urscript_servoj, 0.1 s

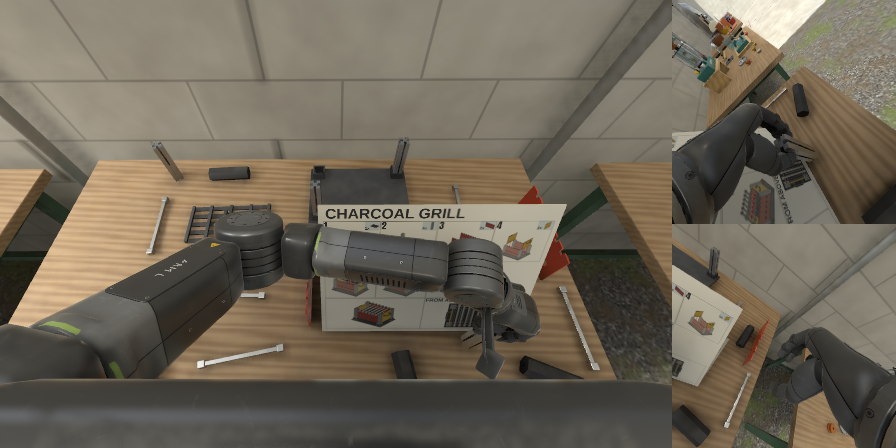R joints 130 126 -101 129 80 -85 8, 251 -499 1100, -1 0 -100, 100 -9 -1, 40, tips 15 19 125, 24 74 125, 6 74 125, -10 40 66, -22 39 59. L joints 53 -14 -91 92 50 -62 7, 184 -278 907, -1 0 -100, 13 99 0, 19, tips 16 -28 124, 24 -62 125, 7 -62 125, -10 -42 56, -22 -42 51. Torso joints 379. Base. Head 0 58. Camera 70 -5 1457, 52 0 -85, 0 -100 0
servoj([2.2699, 2.1992, -1.7697, 2.2518, 1.3926, -1.4766, 0.1338]) # right
rq_move(148) # right
set_thumb([0.015, 0.019, 0.125]) # right
set_index([0.024, 0.074, 0.125]) # right
set_middle([0.006, 0.074, 0.125]) # right
set_ring([-0.010, 0.040, 0.066]) # right
set_little([-0.022, 0.039, 0.059]) # right
servoj([0.9192, -0.2470, -1.5860, 1.5985, 0.8663, -1.0823, 0.1154]) # left
rq_move(205) # left
set_thumb([0.016, -0.028, 0.124]) # left
set_index([0.024, -0.062, 0.125]) # left
set_middle([0.007, -0.062, 0.125]) # left
set_ring([-0.010, -0.042, 0.056]) # left
set_little([-0.022, -0.042, 0.051]) # left
set_torso([0.379])
set_base([0.000, 0.000, 0.0000])
set_head([0.0013, 1.0130])

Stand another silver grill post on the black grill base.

servoj([2.2706, 2.2281, -1.7457, 2.2655, 1.4044, -1.4886, 0.1173]) # right
rq_move(147) # right
set_little([-0.021, 0.039, 0.059]) # right
servoj([0.9153, -0.2539, -1.5945, 1.6175, 0.8455, -1.0940, 0.1390]) # left
rq_move(245) # left
set_thumb([0.017, -0.045, 0.119]) # left
set_index([0.023, -0.054, 0.122]) # left
set_middle([0.006, -0.052, 0.122]) # left
set_ring([-0.011, -0.042, 0.056]) # left
set_little([-0.021, -0.041, 0.051]) # left
set_base([0.008, 0.000, 0.0002])
